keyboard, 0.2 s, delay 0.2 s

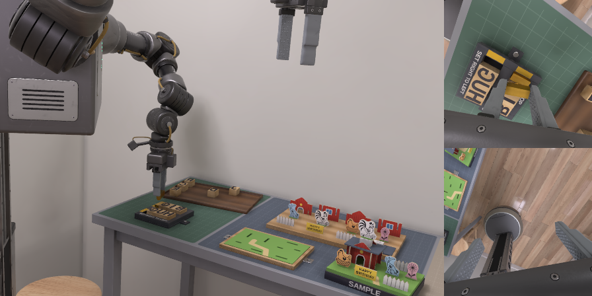R 119 29 821, 0 100 0, 19 0 -98, 110. L -153 477 1441, 1 100 0, 21 0 98, 35. Base. Camera 548, 2 23 97, 100 -7 0

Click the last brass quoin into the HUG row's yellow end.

L> a6 f5 s9 e3 x10
